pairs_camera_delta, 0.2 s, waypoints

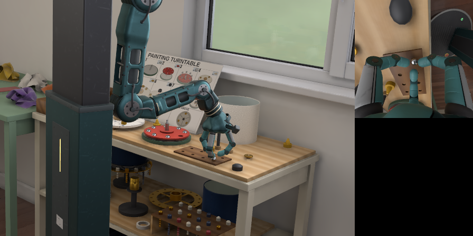R 125 132 2019, -6 96 26, -98 -1 -18, 21, tips 0 -19 137, 17 10 137, -16 9 137. Base. Camera 1449, 6 -97 -25

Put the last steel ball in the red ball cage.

position x=-1 y=+11 z=+3 grip=-10 thumb thumb_x=+0 thumb_y=+5 thumb_z=+0 index index_x=-5 index_y=-3 index_z=+0 middle middle_x=+4 middle_y=-3 middle_z=+0 | base forward=+0 left=+0 turn_left=+0.0
